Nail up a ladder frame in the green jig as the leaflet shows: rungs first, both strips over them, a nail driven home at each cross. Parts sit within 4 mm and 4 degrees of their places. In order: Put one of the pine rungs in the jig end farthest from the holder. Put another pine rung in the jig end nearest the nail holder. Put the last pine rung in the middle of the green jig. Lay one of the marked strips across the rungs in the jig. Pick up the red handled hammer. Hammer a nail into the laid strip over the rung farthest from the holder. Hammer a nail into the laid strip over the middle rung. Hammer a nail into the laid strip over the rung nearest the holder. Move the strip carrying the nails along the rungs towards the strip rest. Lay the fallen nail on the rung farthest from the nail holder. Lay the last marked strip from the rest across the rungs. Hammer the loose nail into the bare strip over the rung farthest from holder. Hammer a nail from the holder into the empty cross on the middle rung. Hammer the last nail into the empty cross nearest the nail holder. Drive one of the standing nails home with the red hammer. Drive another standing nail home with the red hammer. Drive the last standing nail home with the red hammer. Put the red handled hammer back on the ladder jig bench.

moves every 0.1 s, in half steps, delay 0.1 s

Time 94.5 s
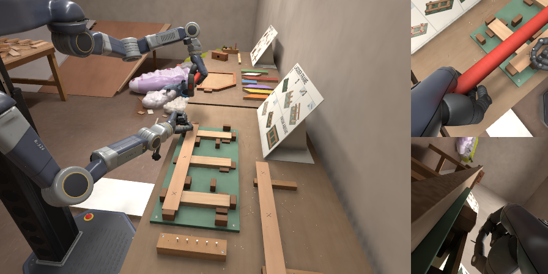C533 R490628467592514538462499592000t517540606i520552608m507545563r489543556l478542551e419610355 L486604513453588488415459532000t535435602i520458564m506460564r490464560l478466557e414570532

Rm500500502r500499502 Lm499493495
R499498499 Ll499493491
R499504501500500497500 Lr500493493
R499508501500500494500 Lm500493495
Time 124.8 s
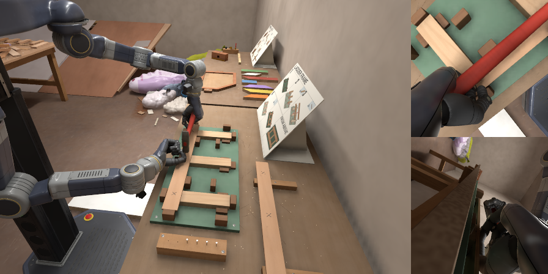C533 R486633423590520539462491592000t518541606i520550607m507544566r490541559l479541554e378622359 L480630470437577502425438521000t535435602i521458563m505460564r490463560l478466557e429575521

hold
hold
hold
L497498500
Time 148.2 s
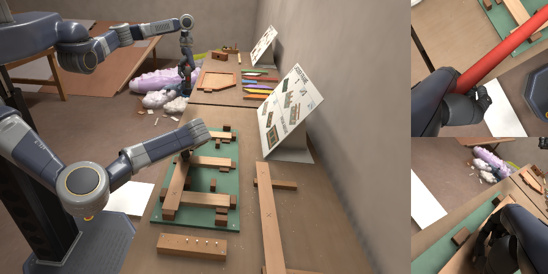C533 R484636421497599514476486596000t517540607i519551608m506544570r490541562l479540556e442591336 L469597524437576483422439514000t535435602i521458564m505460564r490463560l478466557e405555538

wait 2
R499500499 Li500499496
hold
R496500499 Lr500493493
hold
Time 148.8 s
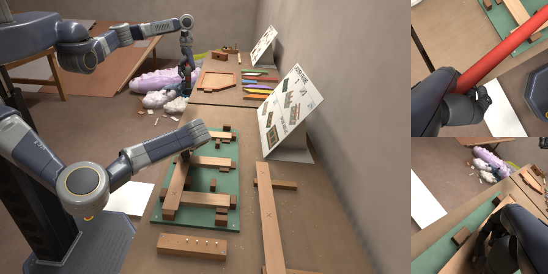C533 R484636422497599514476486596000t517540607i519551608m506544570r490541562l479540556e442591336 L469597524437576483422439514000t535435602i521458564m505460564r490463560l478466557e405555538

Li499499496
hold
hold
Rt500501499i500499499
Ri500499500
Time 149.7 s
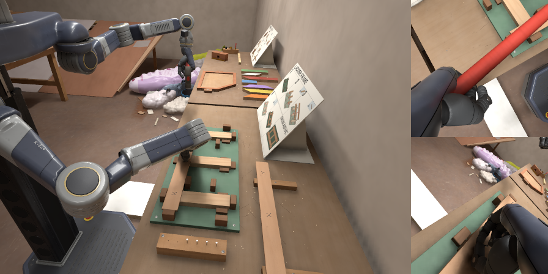C533 R484636422497599514476486596000t517539606i519552608m506544570r490541562l479540556e442591335 L469597524437576483422439514000t535435602i520458564m505460564r490463560l478466557e405555538

Rt500492501i499508500m500500502r500500502l500500502
Rt500492502
Rt500493501m500500502r500500502 Lm500499497
Rm500500502r500500502l500500502
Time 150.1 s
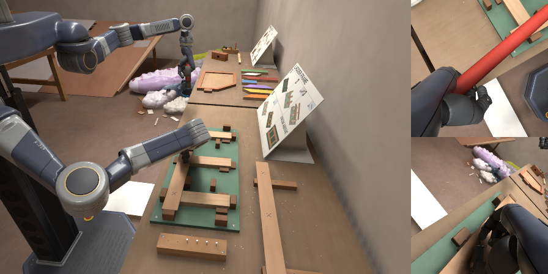C533 R484636422497599514476486596005t517532606i518560608m506544572r490541563l479540558e442591335 L469597524437576483422439514000t535435602i521458564m505460564r490463560l478466557e405555538

Rt501496501m500500502 Li500498496
Rm500500502 Lm500498497
Rr500499501
Rt500498501
R498498496t500499501l501499500
R498494496
R499492499
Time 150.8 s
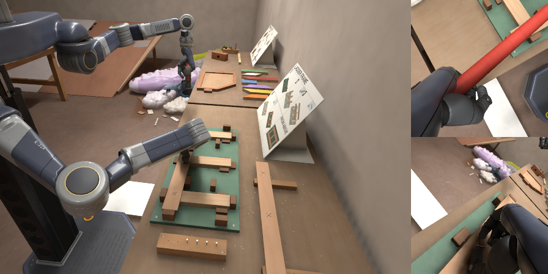C533 R484636421497599513476486596008t518530606i518561608m506544574r490540566l479539559e442591335 L469597524437576483422439514000t535435602i521458564m505460564r490463560l478466557e405555538

R497490500t500503500
R497492500t500504499
hold
hold
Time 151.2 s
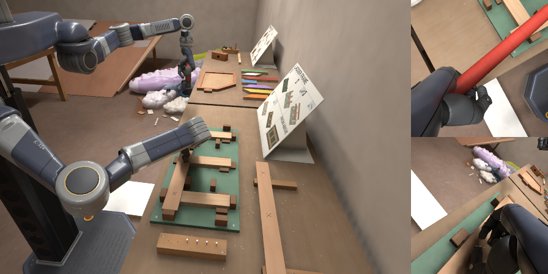C533 R484635421497599513476486596006t518531607i518561608m506544574r490540566l479539559e442591335 L469597524437576483422439514000t535435602i521458564m505460564r490463560l478466557e405555538

Rt500501500
R499498499500496500500
R499498499500492500500
R497498500500492500500 Li500499496
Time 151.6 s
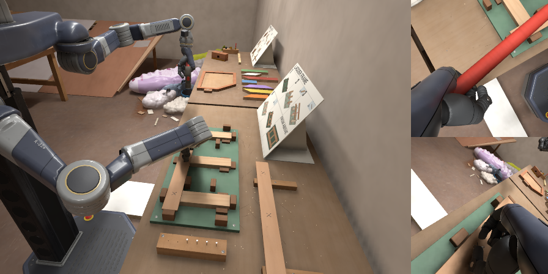C533 R484634422496599513474486595004t518533606i518561608m506544574r490540566l479539559e442591336 L469597524437576483422439514000t535435602i521458564m505460564r490463560l478466557e405555538

R497498500501492499500
R499498499501492499500
R499500499500494500500 Lm500497498
R500500500500494500500
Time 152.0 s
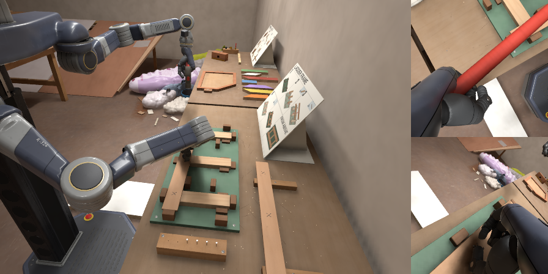C533 R484634422496599514468486594004t518534606i518561608m506544574r490540566l479539559e443590338 L469597524437576483422439514000t535435602i521458564m505460564r490463560l478466557e405555538

R500498500500492500500
R497498500500492500500
R499500499500492500500 Lm500498497
R499500499500492500500
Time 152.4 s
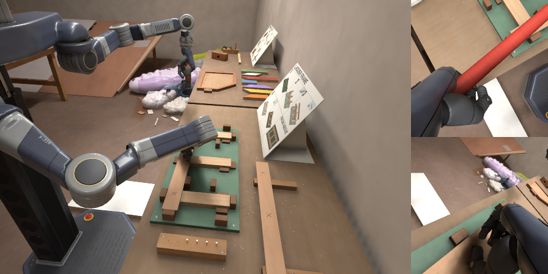C533 R485635422495599513463486592004t518534606i518561608m506544574r490540566l479539559e444589340 L469597524437576483422439514000t535435602i521458564m505459564r490463560l478466557e405555538

R499498499500492500500 Li499498496
R499498499500492500500
R499500499500494500500
R497500500500494500500
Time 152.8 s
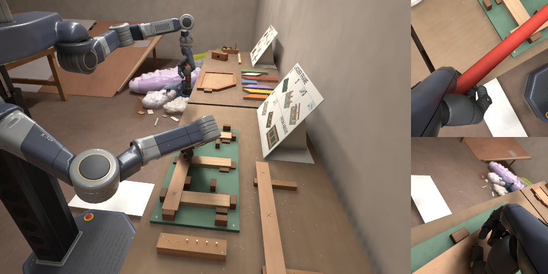C533 R485635422494599513457486589004t518534606i518561608m506544574r490540566l479539559e445589343 L469597524437576483422439514000t535435602i520458564m505460564r490463560l478466557e405555538

R497498500500492500500
R499498499501492499500 Li500499496
R500498500501492499500
R499498499500492500500 Li501499495r500493492
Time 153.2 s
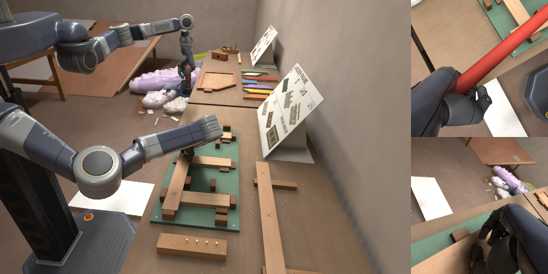C533 R485635422493599513452485587004t518534606i518561608m506544574r490540566l479539559e446588345 L469597524437576483422439514000t535435602i520458564m505460564r490463560l478466557e405555538

R499498499499492499500
R499500499499494499500
R497500500500494500500
R497500500500492500500
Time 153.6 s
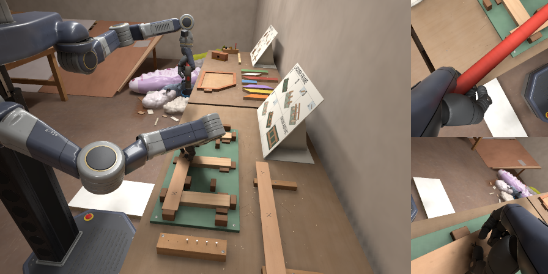C533 R485635423493599512448486584004t518534606i518561608m506544574r490540566l479539559e447587348 L469597524437576483422439514000t535435602i521458564m505460564r491464560l478466557e405555538

R499500499500492500500
R499502499500494500500 Lr499493493
R499504499500494500500
R499502499
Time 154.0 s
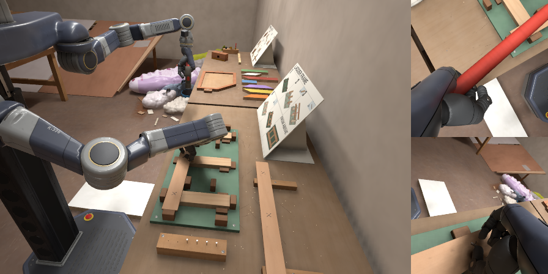C533 R485636423492599512443486581004t518534606i518561608m506544574r490540566l479539559e448586350 L469597524437576483422439514000t535435602i521458564m505460564r490464560l478466557e405555538

hold
Lm500498497
Li500498496
hold
R497500497
R496502499
R496502499
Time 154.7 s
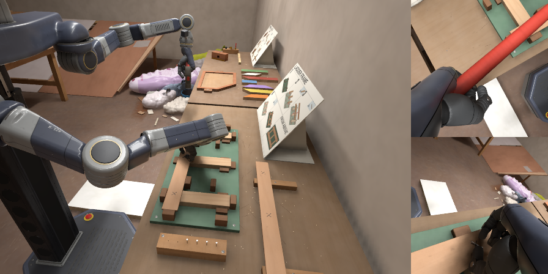C533 R486636423492599511442486580004t518534606i518561608m506544574r490540566l479539559e448586352 L469597524437576483422439514000t535435602i521458564m505460564r490464560l478466557e405555538

R496502499
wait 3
Rt500503501i500495500
hold
Rt500503501i501495500
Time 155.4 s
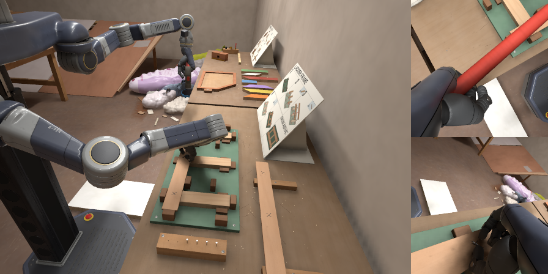C533 R485636423492599511442486580003t517534606i518560608m506544574r490540566l479539559e448586351 L469597524437576483422439514000t535435602i521458564m505460564r490464560l478466557e405555538

Rt500502500i501495500 Li500499496
Ri501495500 Lr500493494
Rt500502500i500496500
hold
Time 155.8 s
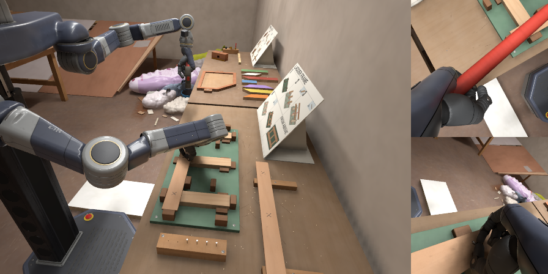C533 R485636423492599511442486580000t518538606i519553608m506544574r490540566l479539559e448586351 L469597524437576483422439514000t535435602i521458564m505460564r490463560l478466557e405555538

Rt500503501 Lr499493493
R499502499t500503501
Rt500504500
Rt500501499i500497498
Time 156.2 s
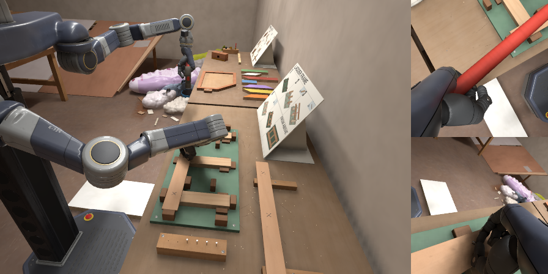C533 R485636423492599511442486580000t517540606i519552608m506544574r490540566l479539559e448586352 L469597524437576483422439514000t535435602i521458564m505460564r490463560l478466557e405555538

R497500497t500502498i501495497m500500497r500500497l500500498
hold
Rm500500497r500500497l501500497
Rm500500497r500500497
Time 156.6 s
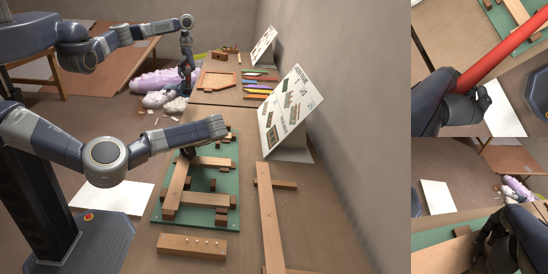C533 R485636423492599511442486580000t517540606i519551608m507544572r490540564l479539558e448586352 L470597525437576483422439514000t535435602i521458564m505460564r490463560l478466557e405555538

R499500499m500500497l501501497
Rm500500497r500500497
Rm500500497l500501498
R497502497m500500497r500501498l500501498
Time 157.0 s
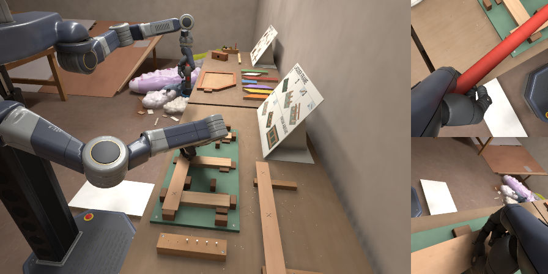C533 R485636423492599511442486580000t517540606i519551608m507544568r490540560l479540554e448586352 L469597524437576483422439514000t535435602i521458564m505460564r490463560l478466557e405555538

Rm500500497
Rm500501498r500501499l500501499
Rr500501499
hold
Rr500501499
hold
R497498497
R497490497m500500501r500500501l500500501
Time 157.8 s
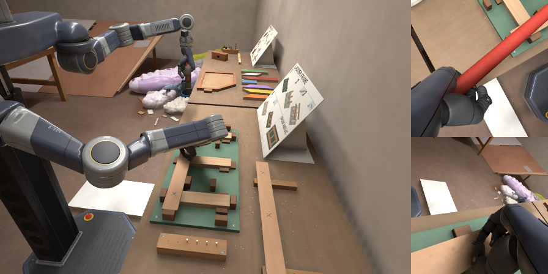C533 R485636423492599511442486580000t517540606i519551608m507545564r490542558l479541552e448587352 L469597524437576483422439514000t535435602i521458564m505460564r490463560l478466557e405555538

R497484500m500499502
R497480500
R496478499r500500501
R497478497m500500501l500499501
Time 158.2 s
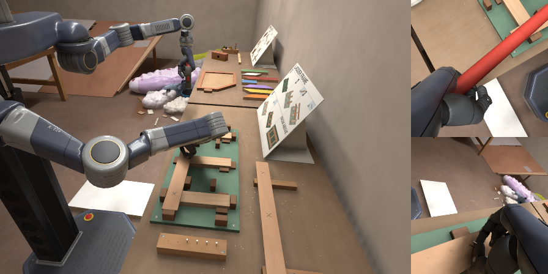C533 R485634423492599511442486580000t517540606i519551608m507544566r490542559l478541553e448586351 L470597524437576483422439514000t535435602i521458564m505460564r490463560l478466557e405555538

R499482499
Ll499494490
hold
hold
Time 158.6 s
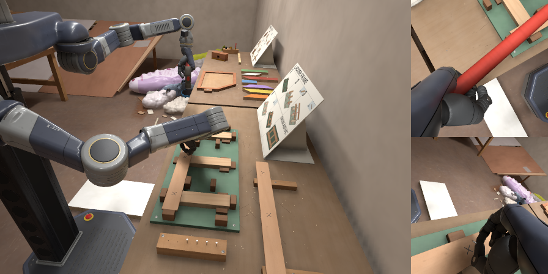C533 R486631423492599511442486580000t517540606i519551608m507544567r490542559l478540554e448584351 L469597524437576483422439514000t535435602i521458564m505460564r490463560l478466557e405555538

R496498496504502490500
R493494496508504483500
R491492495512506476500 Ll500493490
R490492493513508471500e477520440 Lr500493492
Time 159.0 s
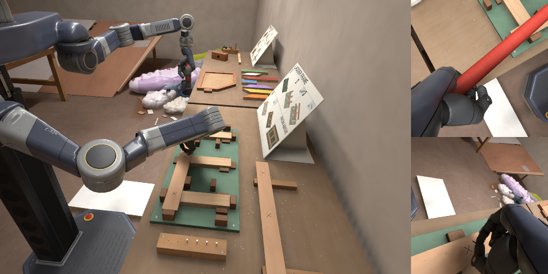C533 R485630423499599514443488581000t517540606i519551608m507544567r490542559l478540554e447586346 L470597525437576483422439514000t535435602i521458564m505460564r490463560l478466557e405555538

R490492493513508469500e473520441
R490492496515508467500e470524447
R490494496516508469500
R491492495515508470500 Lr499493493
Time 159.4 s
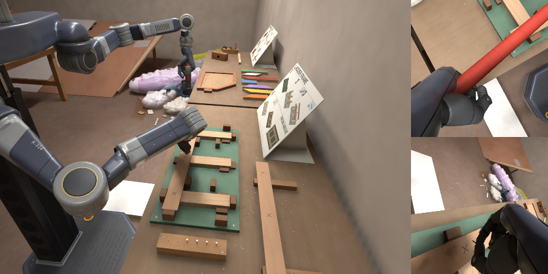C533 R485629423523595523445493583000t517540606i519551608m507544567r490542559l478540554e441591333 L469597524437576483422439514000t535435602i521458564m505460564r491464560l478466557e405555538

R491492495513508469500
R490494496515508467500
R491494497516508469500
R493494496515508470500 L498496493
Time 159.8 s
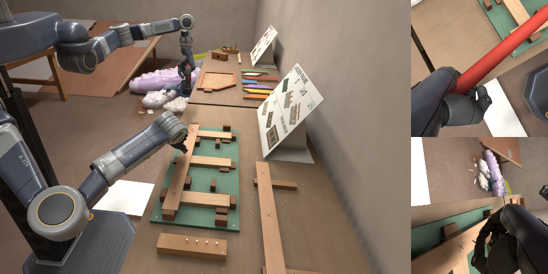C533 R484627422547583531450497586000t517540606i519551608m507544567r490542559l478540554e432599324 L469597524437576483422439514000t535435602i521458564m505460564r490464560l478466557e405555538

R491496495513508469500e456532477 L502498472496502499500
R491496497515508467500 L507500446496506499500
R491496497515508467500 L511500419497508497500
R493496496513508469500 L515500401497508497500e530506492
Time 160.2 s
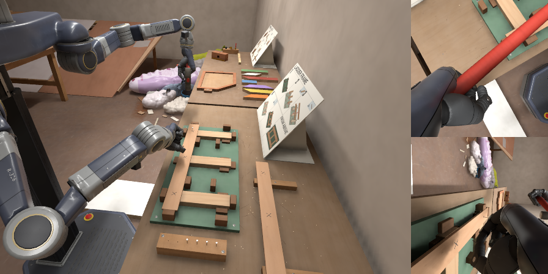C533 R484625422567565535455499589000t517540606i519551608m507544567r490542559l478540554e421607320 L470597519437576484423439515000t535435602i521458564m505460564r490464560l478466557e407556538

R493496496513508469500 L516502396496510499500e539500488
R494496497513508469500 L516502396496510499500e545504485
R496502499512506473500 L515502395494510497500e548506482
R500508500511504477500 L515500395494510497500e552504478
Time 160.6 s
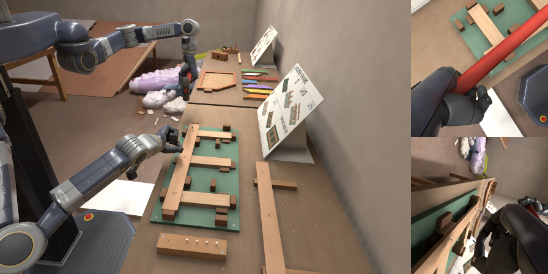C533 R483624422583543536460500592000t517540606i519551608m507544567r490542559l478540554e409616319 L474598497436576489424438520000t535435602i521458564m505460564r490464560l478466557e415556535

R503512500509502481500i501496498l501500499 L515500401496508499500e552502475
R503514500507500484500t501502499i501497498 L515500406494506497500
R504516501505498486500 L511500428494506497500
R504516501505500486500t500502499 L506500453496504499500
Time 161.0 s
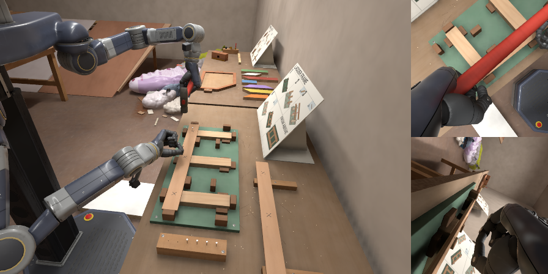C533 R484626422589528537462500592000t518540606i520551608m507544567r490542559l479540554e403620320 L477599475435576493425439526000t535435602i521458564m505460564r490464560l478466557e426556529

R504514498505500489500l500500501 L502498477496502499500
R503510500504500490500e488512510
R501506501501500493500e493506507
Re497502503
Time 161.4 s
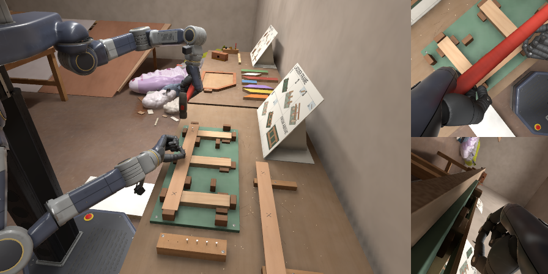C533 R486629422591518538462500592000t518540606i520551608m507544567r490542559l479540554e400621320 L478600469435576495426439528000t535435602i521458564m505460564r490464560l478466557e430556526

R497498500501500499500 Lr499493494
hold
hold
R500504500
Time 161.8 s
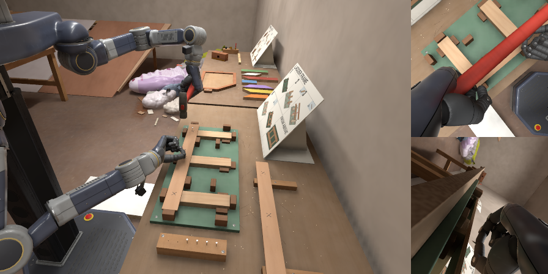C533 R486629422591517538462500592000t517540606i520551608m507544567r490542559l479540554e399622321 L478600469435576494426439528000t535435602i521458564m505460564r490463560l478466557e430556527

R501508501
R501508501500500497500 Lr500493493
R501506501
R500504500l500500499
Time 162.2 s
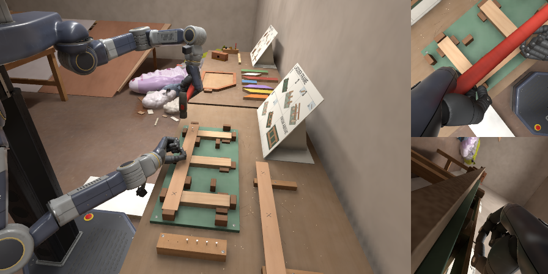C533 R487631423591516538462500592000t517540606i520551608m507544567r490542559l479540554e398624323 L478600469435576494426439528000t535435602i521458564m505460564r490463560l478466557e430556527

R497504500
R499502499
R499500499m500500499
R496500499
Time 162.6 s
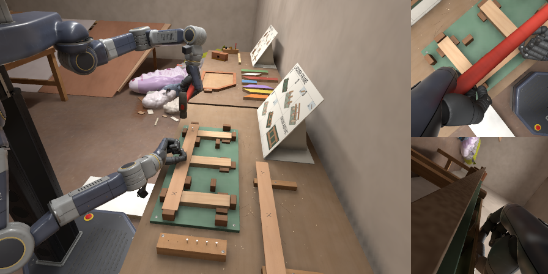C533 R487632423591516538462500592000t517540606i520551608m507544567r490542559l479540553e397625325 L478600469435576494426439528000t535435602i521458564m505460564r490463560l478466557e430556527

Ri500497498r499500499 Lr499493493
R496500499l500501500
Rt501503498i500496498
R496500499
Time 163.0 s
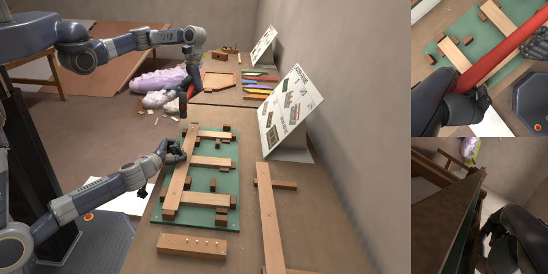C533 R487632423591516538462500592000t517540606i519551607m507544566r490542559l478540553e397625325 L478600469435576494426439528000t535435602i521458564m505460564r490463560l478466557e430556527

R496502499m500501499r500501499l501500499
Rt501504498
R497500497
Rm500500499r500500499
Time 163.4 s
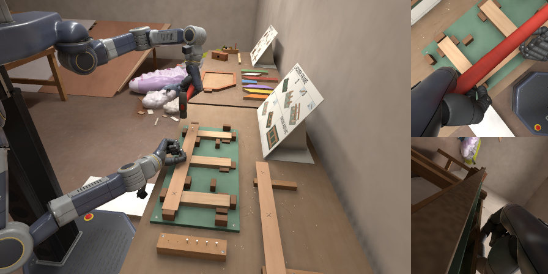C533 R487632423591516538462500592000t517539606i519551608m507545565r490542558l479541553e396625325 L478600469435576494426439528000t535435602i521458564m505460564r490463560l478466557e430556527

R496500499t501505498i501495497
Rt501504498i501497498
Rm500500501
Ri501496498r500500501l500500501
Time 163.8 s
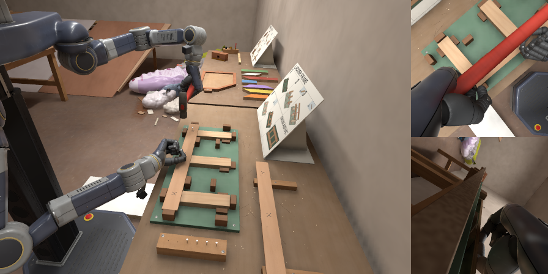C533 R486632423591516538462500592000t517540606i519550608m507545564r490542557l479541552e396625325 L478600469435576494426439528000t535435602i521458564m505460564r490463560l478466557e430556527

Rm500500502
Rr500500501
R499498499500502497500
R499498499500504492500
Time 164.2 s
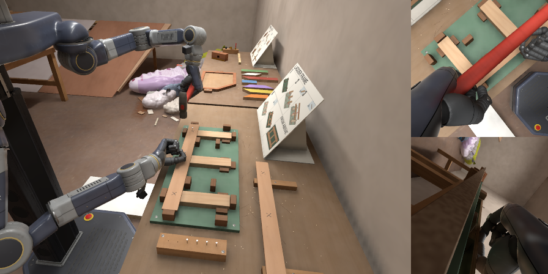C533 R486632423591516538462500592000t518540606i520550608m507545566r490542558l478541553e396625325 L478600469435576494426439528000t535435602i521458564m505460564r490463560l478466557e430556527

R497498497500506489500
R496500499500506486500m500499501r500499501l500500501 L497496497
R497500500500506489500
R499500499501504493500
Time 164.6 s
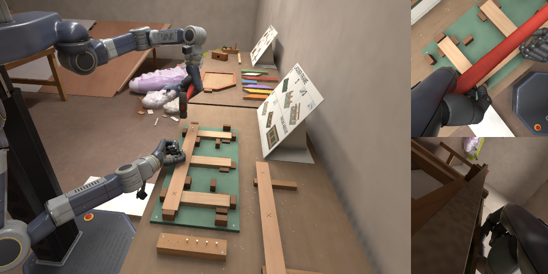C533 R486632423594509534465504594000t518540606i520550608m507544567r490542559l478541553e391629329 L478600469435576494426439528000t535435602i521458564m505460564r490463560l478466557e430556526

R499500499 Li499498495
hold
R499502499499500499500
R499504499e501500499 Lm500498498
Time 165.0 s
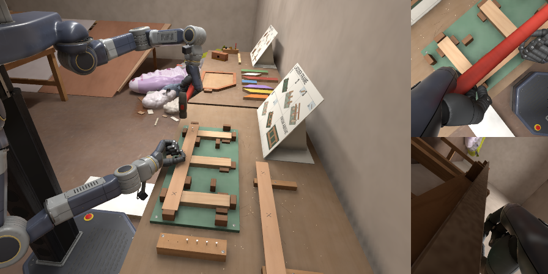C533 R486632423594506533467504594000t518540606i520550608m507544567r490541560l478541554e389630332 L478600469435576494426439528000t535435602i520458564m505460564r490463560l478466557e430556526

R499504499e501500499 Li500499495
Lr500493492
R499502499 Li501499495
R499500499
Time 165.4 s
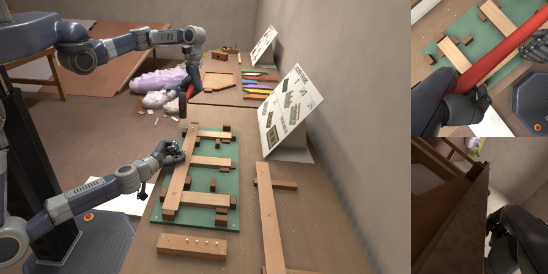C533 R486633423594505533467505594000t517540606i520550608m507544567r490541560l478541554e389630331 L478600469435576494426439528000t535435602i520458564m505460564r490463560l478466557e430556526

hold
Lr499493493
Li500498496
hold
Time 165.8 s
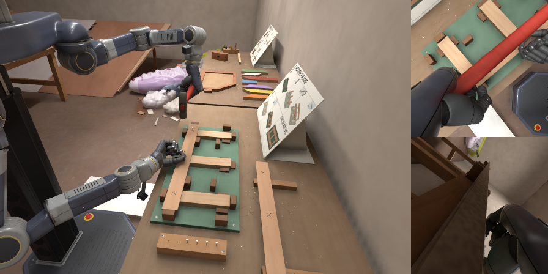C533 R486633423594505533467505594000t517540606i520550608m507544567r490541560l478541554e389630331 L478600469435576494426439528000t535435602i521458564m505460564r490464560l478466557e430556526

Lm500499497
hold
hold
R500500497501500501500
R498498496504500504500
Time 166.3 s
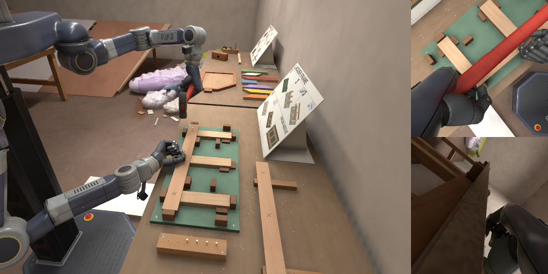C533 R486633423594505533467505594000t517540606i520550608m507544567r490541560l478541554e389630331 L478600469435576494426439528000t535435602i521458564m505460564r490464560l478466557e430556526

R500498494504498504500
R500498494503498506500
R498498496502498504500 Lm500498498
R497498497503498503500
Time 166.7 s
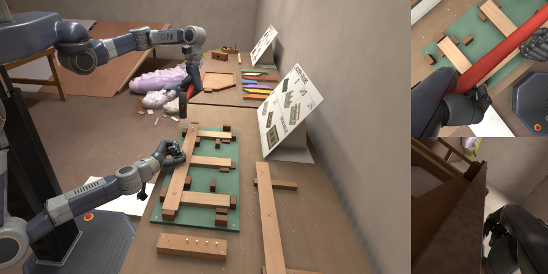C533 R487632422594508534466501594000t517540606i520550608m507544567r490541560l478541554e389630331 L478600469435576494426439528000t535435602i521458564m505460564r490464560l478466557e430556526

hold
hold
Lm500498497
R499498499
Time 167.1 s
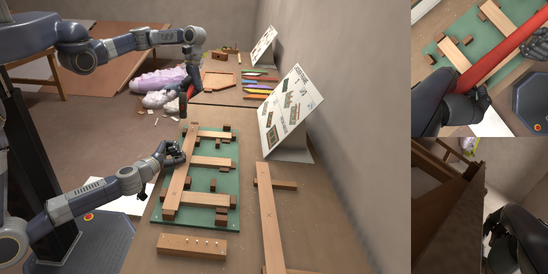C533 R487632422593509534465500594000t517540606i520550608m507544567r490541560l478541554e389630331 L478600469435576494426439528000t535435602i521458564m505460564r490464560l478466557e430556526

Ll500493491
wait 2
Rm500500501r500500501l501499501 Lr500493494
hold
Rr500500501
Rm499500501 Lr499493493
Rl500500501
Rm500500501
hold
Ll499493491
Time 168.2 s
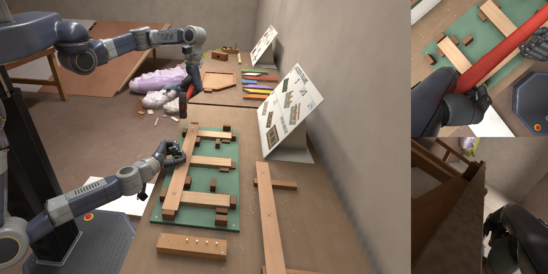C533 R487632422593509535465500594000t517540606i520550608m507544569r490541561l478540556e389630331 L478600469435576494426439528000t535435602i521458564m505460564r490463560l478466557e430556526

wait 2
R496496499
R496494502m500500499l501500499 Li500499496
R496496504500500497500
R494498506
R494500503r500500499 Ll499493490
